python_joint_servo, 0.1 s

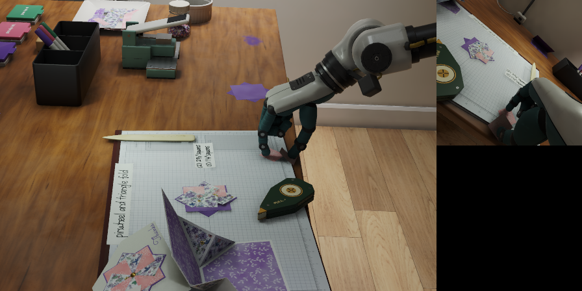R joints -14 36 87 47 -29 -14, 377 -443 768, 13 1 -99, 99 9 13, 16, tips 15 25 124, 15 69 125, 6 43 74, -10 40 66, -21 39 59. Torso joints 445. Camera 481 544 1337, 0 -87 -50, -100 -2 3
arm.servo_j([-0.246, 0.634, 1.512, 0.815, -0.513, -0.242])
arm.gripper.move(0.016)
arm.move_thumb(0.015, 0.025, 0.124)
arm.move_index(0.015, 0.069, 0.125)
arm.move_middle(0.006, 0.043, 0.074)
arm.move_ring(-0.010, 0.040, 0.066)
arm.move_little(-0.021, 0.039, 0.059)
torso.move(0.445)

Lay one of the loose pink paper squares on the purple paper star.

arm.servo_j([-0.248, 0.634, 1.510, 0.817, -0.510, -0.245])
arm.gripper.move(0.014)
arm.move_thumb(0.015, 0.027, 0.124)
arm.move_index(0.015, 0.066, 0.125)
arm.move_middle(0.006, 0.043, 0.075)
